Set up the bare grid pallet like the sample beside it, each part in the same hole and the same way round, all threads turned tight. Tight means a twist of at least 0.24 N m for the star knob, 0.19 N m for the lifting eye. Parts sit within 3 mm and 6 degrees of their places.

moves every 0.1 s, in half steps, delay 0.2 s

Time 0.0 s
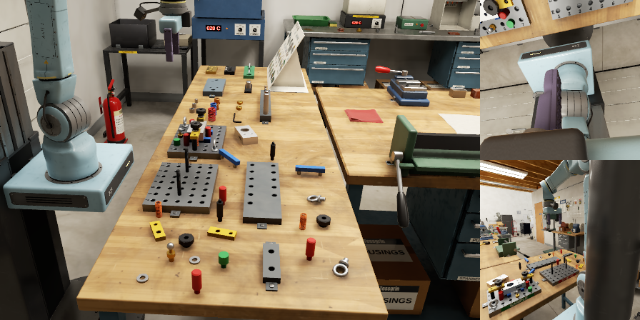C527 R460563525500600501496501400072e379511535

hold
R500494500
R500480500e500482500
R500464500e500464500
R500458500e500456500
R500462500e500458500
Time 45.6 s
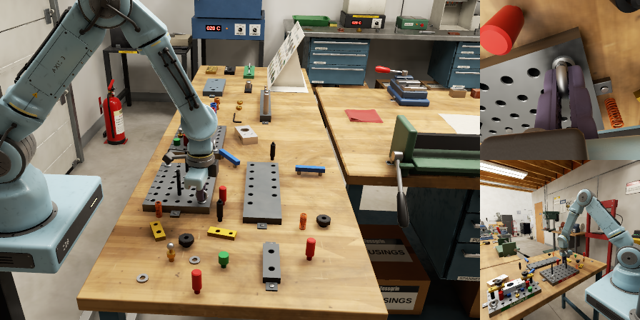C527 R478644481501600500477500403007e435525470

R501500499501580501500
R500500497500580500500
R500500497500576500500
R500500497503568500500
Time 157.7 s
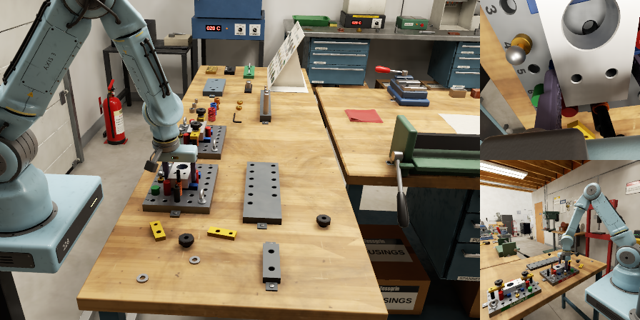C527 R455640498501600509600500496060e428518464

R493468425494474500500
R493490405494474500500
R492506394496476499500
R492518391497478500500
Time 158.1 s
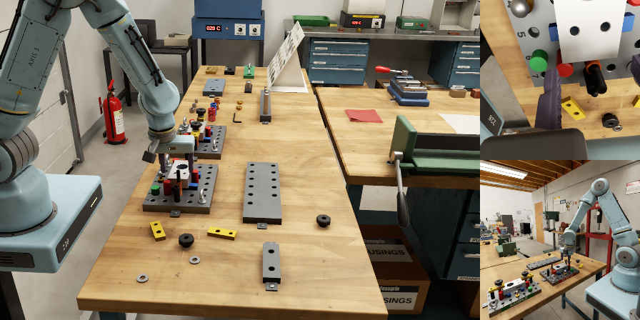C527 R454632490501600507600499506060e419513456

R492526394496478502500
R494536396494476500500
R493542411494476497500
R495550441496480499500
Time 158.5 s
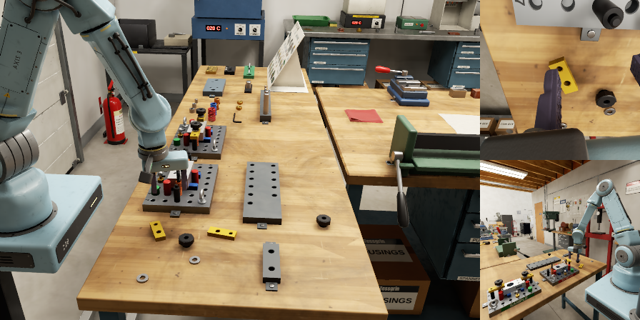C527 R452635467500600504597499523060e417513444

R498546473497486500500
R501526493
R500506497499498499500
hold
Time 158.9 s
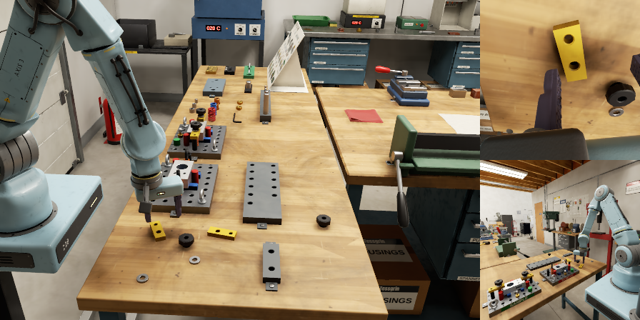C527 R451645453500600501593500537060e424518439

R501500501
hold
hold
R500502500500500500473
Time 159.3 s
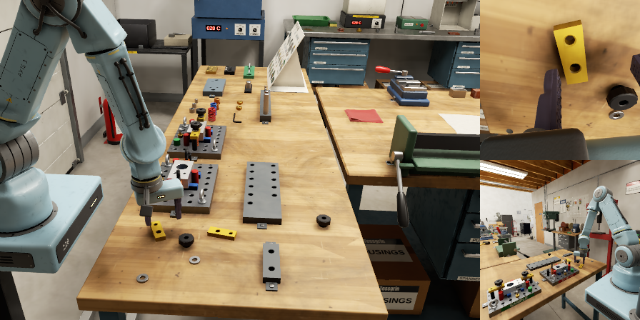C527 R451645453500600501592499538060e425518440

R500504497499500501500
R499510499
R500514500
R501520501
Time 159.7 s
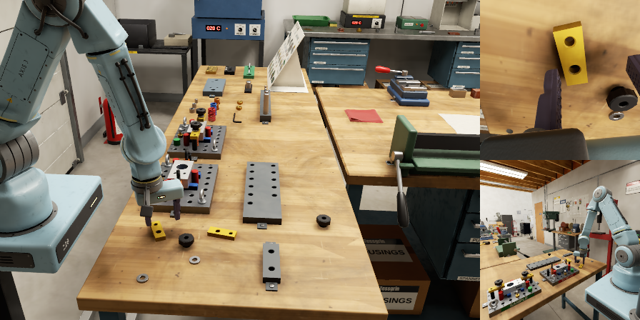C527 R451646453500600500592500538051e426518440

R501524501
R501522501
R500516500
R500510500
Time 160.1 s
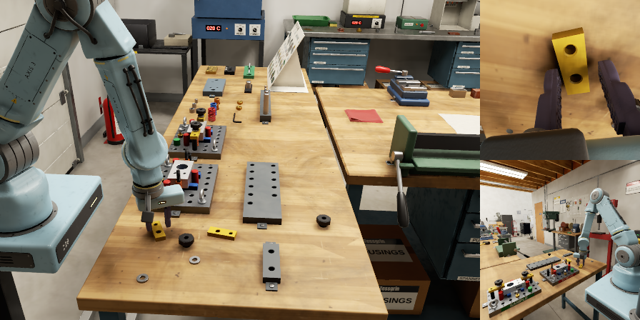C527 R452650453500600500592500538033e430521443

hold
hold
hold
R501500499500500500467
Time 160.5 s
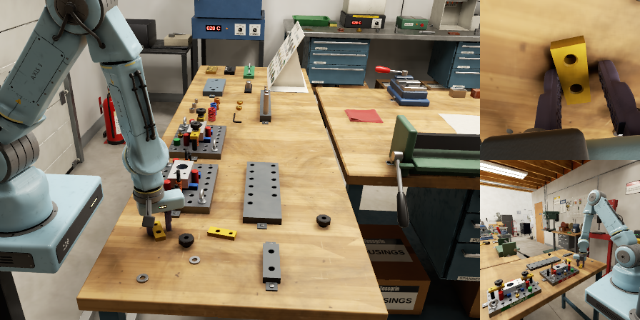C527 R452653453500600500592500538033e433523444

hold
hold
hold
hold
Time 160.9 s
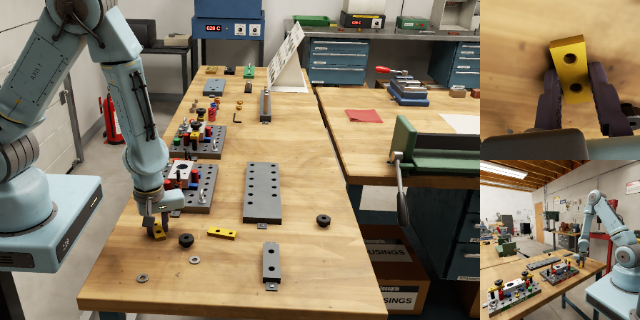C527 R452652453500600500592500538024e433523444

hold
R499486501
R500462503500502500500
R502438516500508500500
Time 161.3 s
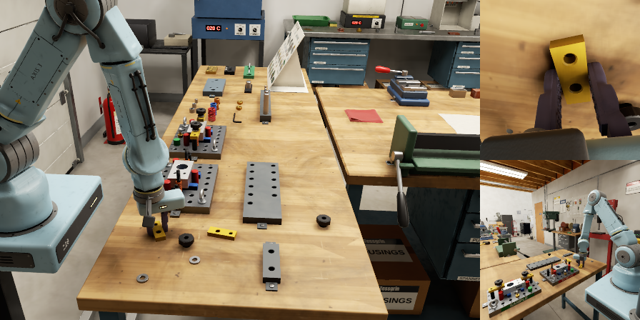C527 R452652453500600500592500538024e433523444

R506422538500514500500
R509418563500516500500
R510426580500514500500
R511440587500514500500
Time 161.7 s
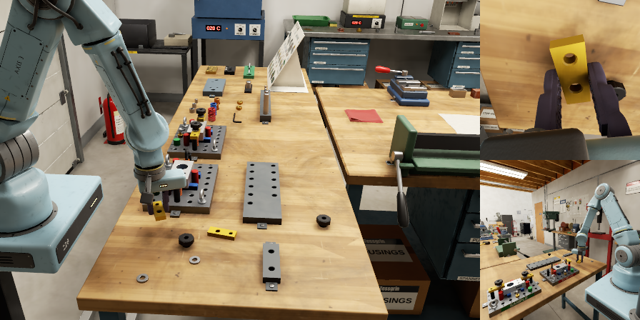C527 R453638458500600500595500532024e421515441

R513448594501514501500
R513454597501512501500
R515460601501512499500
R513468603501512499500
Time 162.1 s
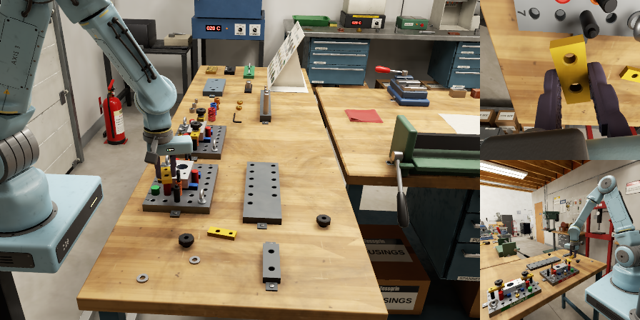C527 R455625478500600500598500522024e413510450

R515474604500512500500
R516482603500514500500
R515490607500516500500
R512506601500516500500
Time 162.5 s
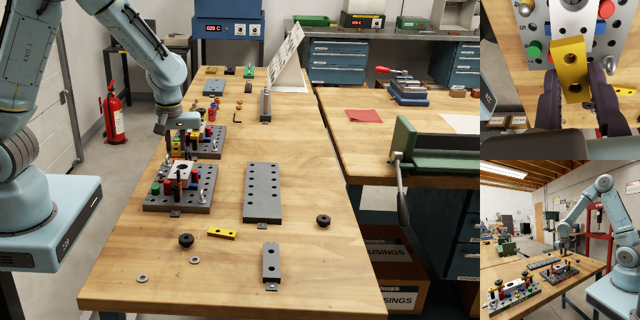C527 R458619500500600500599500513024e414510459

R513526592501516499500
R509538566501516499500
R505538535501512499500
R503528511501508499500
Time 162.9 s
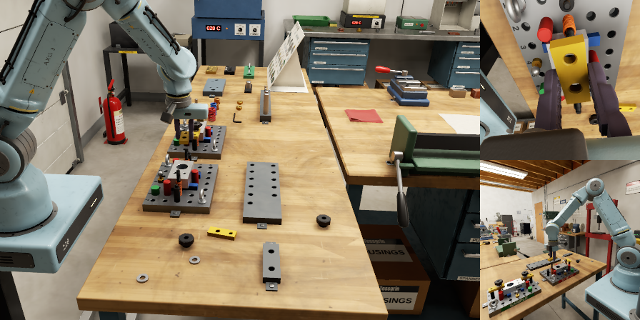C527 R461621521500600500600500500024e422515470

hold
R499502499500500500500
hold
hold
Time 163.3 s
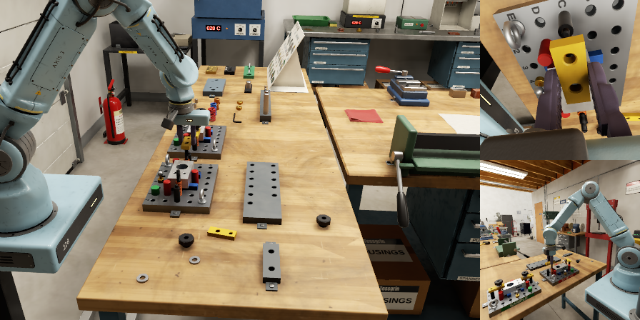C527 R461626523501600501600499495024e427519475

R500502500
R497504500
R497508500500500503500
R499510499
R501510499500500500500
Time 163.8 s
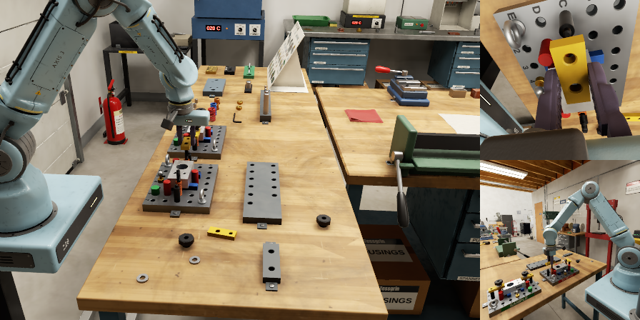C527 R461627523501600501600500496024e427519475

R500510500
R499510501
R500510500
R499510499
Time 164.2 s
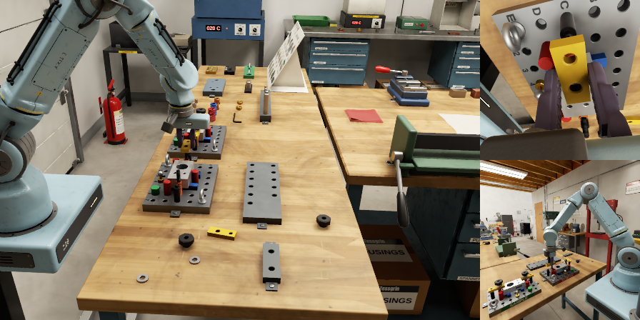C527 R461630523500600501600500496024e429520476

R499512499
R500512500
R499510501
R500510500
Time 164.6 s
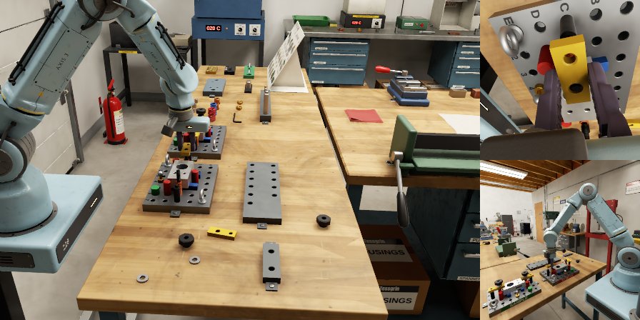C527 R461632523500600501600500496024e430521476

R500510500
R500510500
R500510500
R500510500
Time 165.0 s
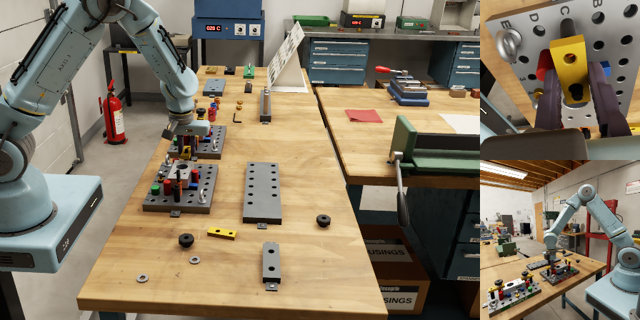C527 R461634523500600501600500496024e431523478

R500510500
R500508500
hold
hold
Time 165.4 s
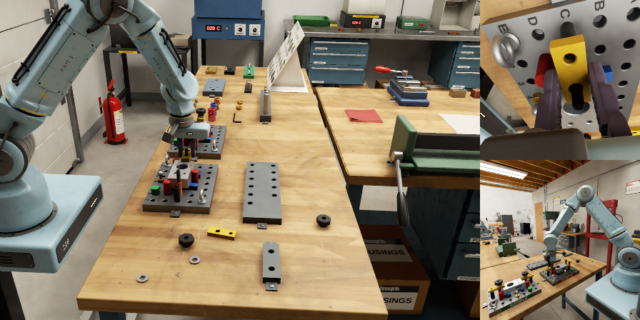C527 R461636523500600501600500496024e432523478

R500500500
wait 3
R500500500500500500510
R500500500500500500509
hold
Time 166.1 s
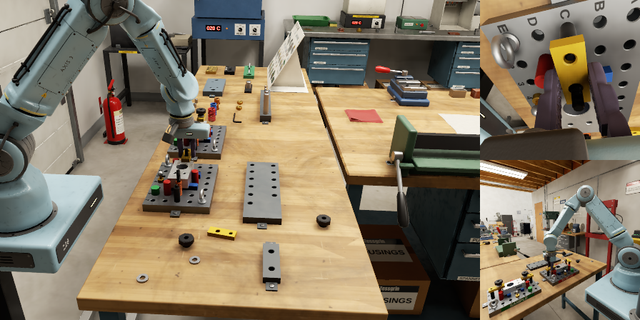C527 R461636523500600501600500496024e432523478

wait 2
R499498501
R497488500
R497468500
R500448500500504500500
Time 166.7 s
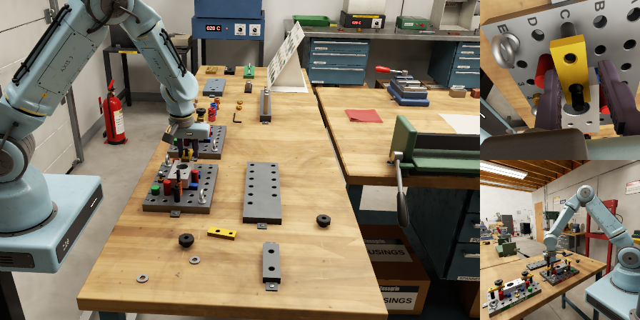C527 R461636523500600501600500496033e432523478

R501432499500514500500
R505434489500528500500
R516456466500546500500
R529480442500560500500
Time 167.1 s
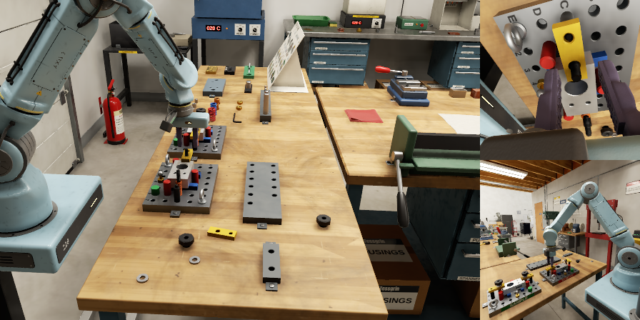C527 R460626523500600501600500491033e426518475

R538498424499564501500
R544508412499562501500
R546516406500556500500
R545522408500550500500
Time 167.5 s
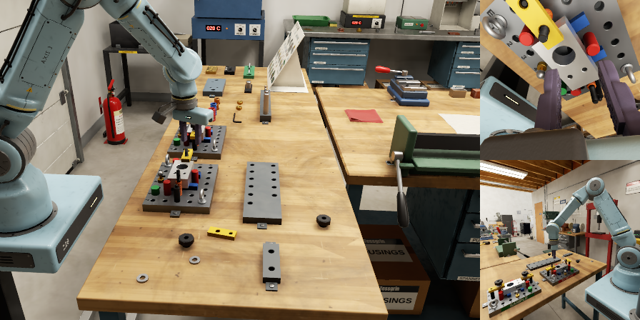C527 R466620512500600500588500453033e421515470

R545526408500548500500
R545530408500546500500
R545532408500546500500
R545534411500546500500
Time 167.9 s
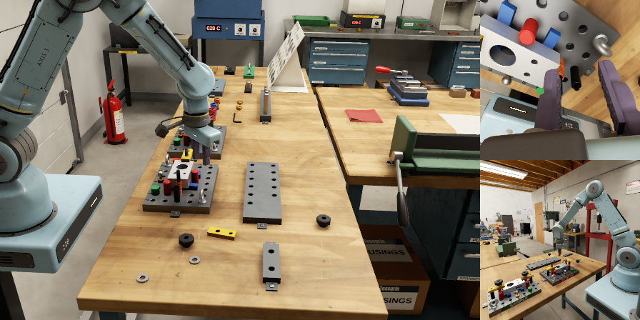C527 R476624492500600501563501422033e425516464

R544538412499548501500
R542544414499552501500
R540548419500558500500
R534550428499562499500
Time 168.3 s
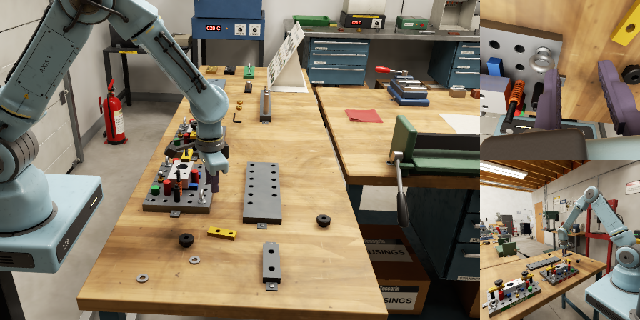C527 R485632473499600501531501405033e432521458

R525548447499562499500
R515538473500550500500
R505522489500528500500
hold
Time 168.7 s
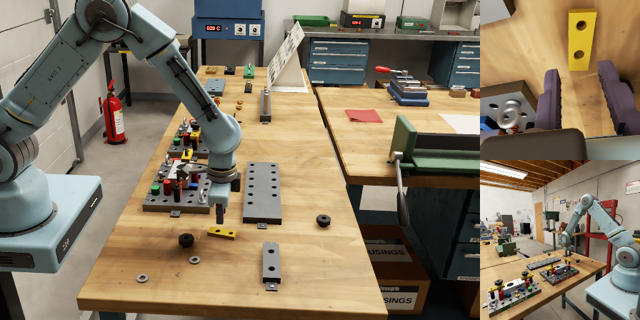C527 R493643458500600501487501401033e441529454

hold
hold
R501508501
R501518501
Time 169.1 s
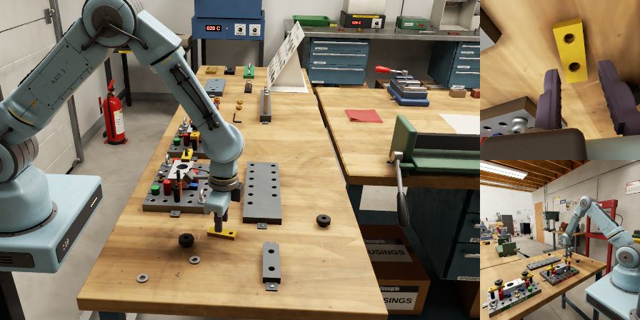C527 R493645456500600501474501403033e443530454

R501524501500500497500
R500526500
R499522499500500500500
R499516499
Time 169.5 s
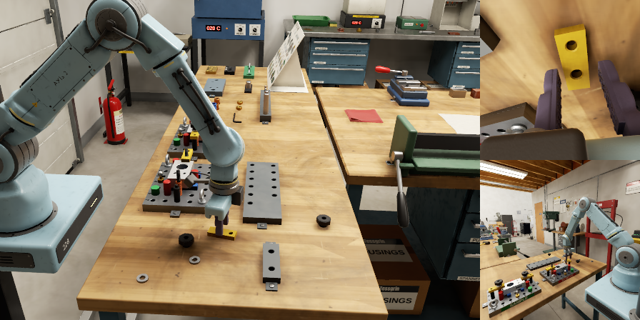C527 R494648456500600501475501403033e445532454

R500508500
hold
hold
hold
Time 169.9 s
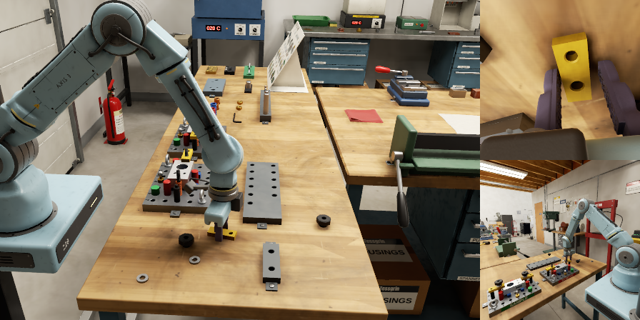C527 R494652456500600501475501403033e447534454

R500500500500500500467
hold
hold
hold
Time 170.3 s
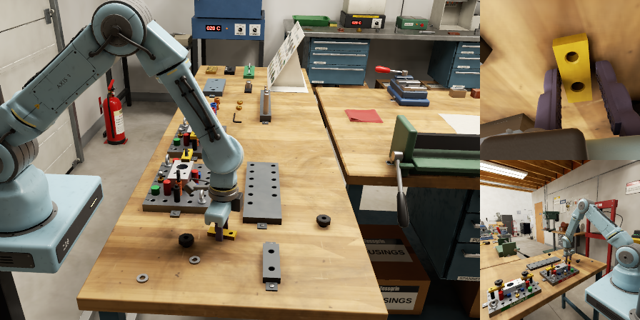C527 R494652456500600501475501403026e447534454

R499496501500504500500
R495476506500520500500
R488452513500538500500
R471432528500554500500
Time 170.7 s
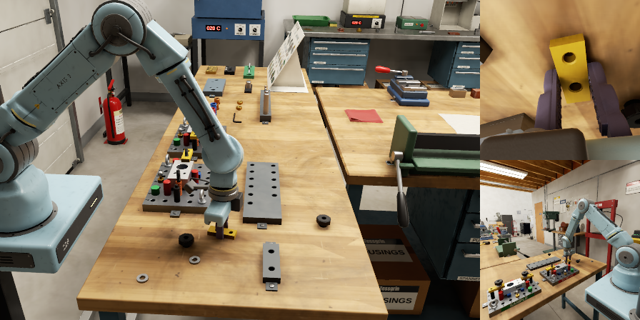C527 R493652457500600501472501404024e447534455

R458426542499562501500
R445426556499564501500
R441434563500562500500
R436442566500562500500
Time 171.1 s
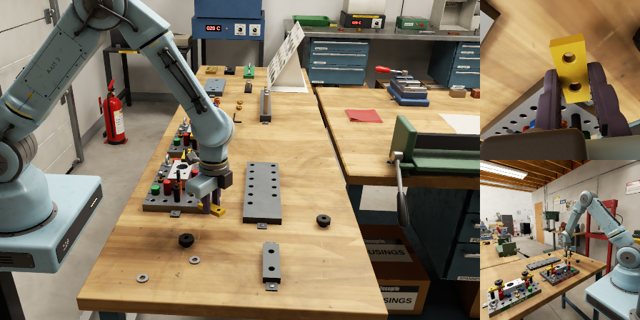C527 R487637464500600500436500423024e437525463

R434450567501562501500
R439464566501566501500
R447480557501568501500
R462500541500564500500
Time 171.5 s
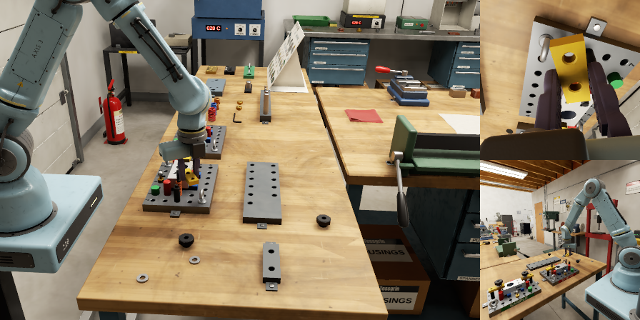C527 R473625478500600501408501461024e420515474

R477514522500552500500
R490514510501530501500
hold
R500500500500502500500
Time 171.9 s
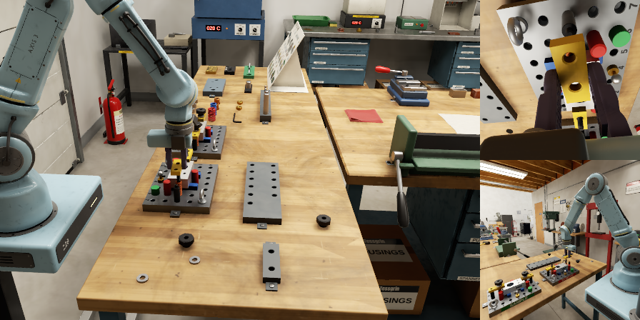C527 R465626485500600501400500502024e413513481

hold
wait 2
R500504500
R501508501497500500500
R501510501
